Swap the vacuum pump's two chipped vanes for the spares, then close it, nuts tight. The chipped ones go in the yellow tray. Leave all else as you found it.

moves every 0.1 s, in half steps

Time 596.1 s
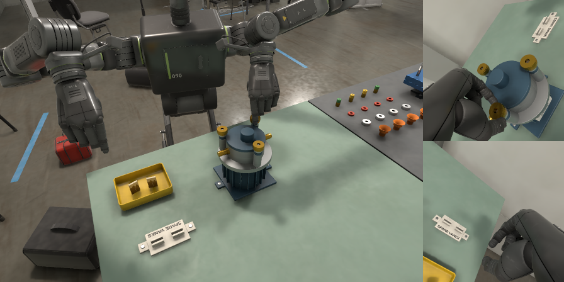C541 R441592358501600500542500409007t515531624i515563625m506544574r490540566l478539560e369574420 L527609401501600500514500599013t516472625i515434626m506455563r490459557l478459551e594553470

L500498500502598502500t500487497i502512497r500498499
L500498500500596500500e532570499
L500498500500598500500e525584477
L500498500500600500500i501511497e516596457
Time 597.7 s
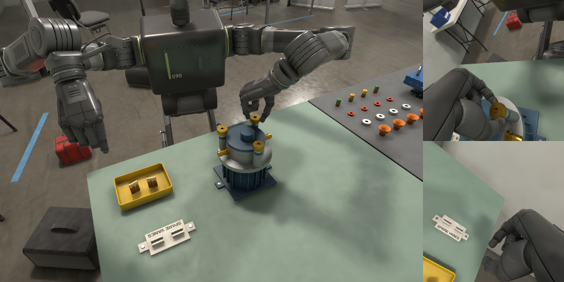C541 R441592358501600500542500409007t515531624i515563625m506544574r490540566l478539560e369574420 L527609400500600500591500459014t516473625i515434626m506455563r490457556l478458551e590579448

L500498502500466500500t501500500i499499500
L500498502498428498500t501501500i500498500
L500498502498398498500t500501500i500498500e547486572
L502496504500384500500t500502500i500497500
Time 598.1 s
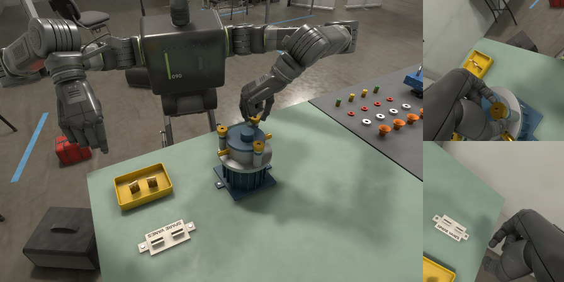C541 R441592358501600500542500409007t515531624i515563625m506544574r490540566l478539560e369574420 L528609400502600500600498508017t516475625i515431626m506455563r490457556l478458551e596578456

L500496504498384502500t500503500i500497500
L498496504498390502500m500501503r500501502l500501502e524468563
L498498502498394502500t500502500m500502507r500501504l501502503
L498498502498396502500t499501500m500502507r500503505l501502506
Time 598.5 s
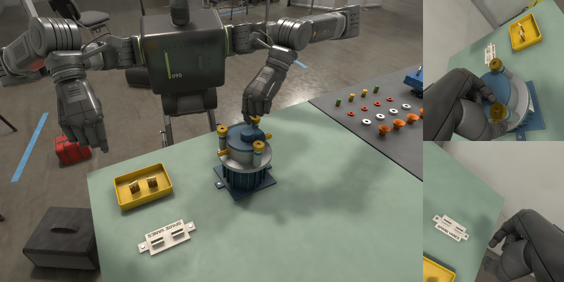C541 R441592358501600500542500409007t515531624i515563625m506544574r490540566l478539560e369574420 L528609400501600500573499568020t516477625i515429626m506456566r490458558l478459553e602572468

L500500502498398500500m500500506r500501506e490456508
L498498502498396500500m500500502l500500503
L498496502500394500500m500500502r499499503l500500502
L498496502500390500500m500500502r500500502l500500502e446440448
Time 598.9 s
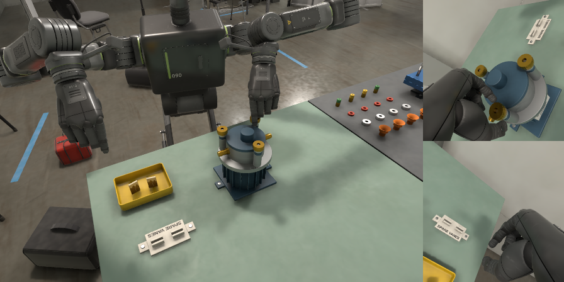C541 R441592358501600500542500409007t515531624i515563625m506544574r490540566l478539560e369574420 L527609401500600500503500600020t515478625i515428626m506457572r490459564l479461558e598563467

L500498502500384500500m500500502
L500498502498382500500m500500502r500501501e410426434
L500498502500382498500e400426436
L500496502500380498500m500499501r500500501
